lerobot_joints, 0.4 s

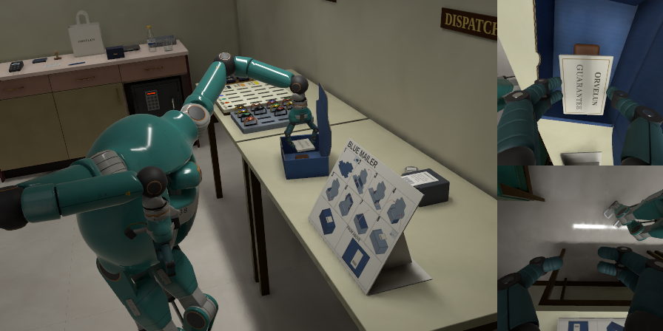R joints 143 116 -118 137 105 -87 -88, 303 -354 152, 0 1 -100, -69 73 1, 46, tips 0 -32 129, 12 31 131, -12 31 131. L joints 71 121 -72 102 113 -72 -150, 330 571 110, 0 -1 -100, 85 52 -1, 65, tips 0 48 145, 12 -35 147, -12 -34 147. Torso joints 447. Base. Camera 966 -1194 879, -40 82 -41, 91 41 -9
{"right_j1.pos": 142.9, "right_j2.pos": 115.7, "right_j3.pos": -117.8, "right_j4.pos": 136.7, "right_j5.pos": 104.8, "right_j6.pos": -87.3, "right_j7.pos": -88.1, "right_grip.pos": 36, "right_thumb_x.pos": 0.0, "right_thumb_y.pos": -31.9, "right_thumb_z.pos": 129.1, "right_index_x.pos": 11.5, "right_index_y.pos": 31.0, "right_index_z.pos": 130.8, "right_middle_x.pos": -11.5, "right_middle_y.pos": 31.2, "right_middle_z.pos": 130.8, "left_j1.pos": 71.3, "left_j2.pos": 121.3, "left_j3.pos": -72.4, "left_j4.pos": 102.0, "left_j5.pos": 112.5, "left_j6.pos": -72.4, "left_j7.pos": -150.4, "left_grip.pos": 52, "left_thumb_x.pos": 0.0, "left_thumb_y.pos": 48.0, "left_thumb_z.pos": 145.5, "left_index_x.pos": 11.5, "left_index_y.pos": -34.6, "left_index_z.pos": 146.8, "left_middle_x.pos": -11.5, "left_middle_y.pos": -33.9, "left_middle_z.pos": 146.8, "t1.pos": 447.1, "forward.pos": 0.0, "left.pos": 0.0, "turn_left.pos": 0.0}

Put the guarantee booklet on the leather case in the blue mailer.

{"right_j1.pos": 142.9, "right_j2.pos": 115.8, "right_j3.pos": -117.8, "right_j4.pos": 136.7, "right_j5.pos": 104.8, "right_j6.pos": -87.3, "right_j7.pos": -88.1, "right_grip.pos": 37, "right_thumb_x.pos": 0.0, "right_thumb_y.pos": -31.8, "right_thumb_z.pos": 129.1, "right_index_x.pos": 11.5, "right_index_y.pos": 31.1, "right_index_z.pos": 131.1, "right_middle_x.pos": -11.5, "right_middle_y.pos": 31.0, "right_middle_z.pos": 130.2, "left_j1.pos": 67.5, "left_j2.pos": 116.7, "left_j3.pos": -76.3, "left_j4.pos": 100.7, "left_j5.pos": 110.4, "left_j6.pos": -64.4, "left_j7.pos": -150.5, "left_grip.pos": 40, "left_thumb_x.pos": 0.0, "left_thumb_y.pos": 36.0, "left_thumb_z.pos": 145.2, "left_index_x.pos": 11.5, "left_index_y.pos": -25.6, "left_index_z.pos": 145.5, "left_middle_x.pos": -11.5, "left_middle_y.pos": -24.1, "left_middle_z.pos": 145.4, "t1.pos": 447.0, "forward.pos": 0.0, "left.pos": 0.0, "turn_left.pos": 0.0}
